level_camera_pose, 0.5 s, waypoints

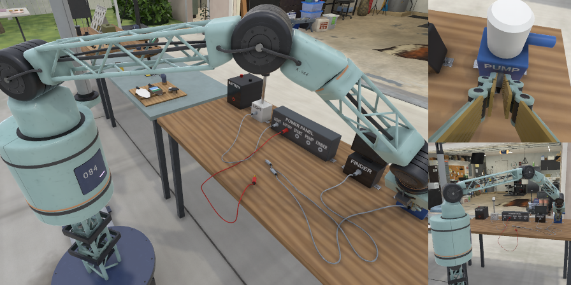R 655 673 615, 51 78 36, 57 0 -82, 11. Base. Camera 742, 0 57 82, 100 0 0
R664668404551578536557500418011 B500500500

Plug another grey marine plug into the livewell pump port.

R663668404550579536558500418026 B500500499
